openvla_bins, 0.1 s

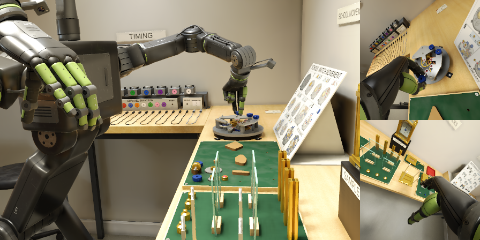R -173 -4 481, 5 98 22, 93 3 -36, 96, tips 15 -12 123, 21 106 124, 4 106 125, -13 107 122, -28 104 102. L 216 -34 1230, 4 98 21, 11 20 -97, 17, tips 15 -29 124, 24 -61 125, 7 -62 125, -11 -42 56, -22 -41 51. Base. Camera 344, -5 -98 -21

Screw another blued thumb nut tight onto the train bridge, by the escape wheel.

128 128 128 128 128 128 255 128 128 128 128 128 128 128 128 128 128 128 128 128 128 128 132 132 131 128 123 127 7 128 128 128 128 128 128 128 128 128 128 128 128 128 128 128 128 128 128
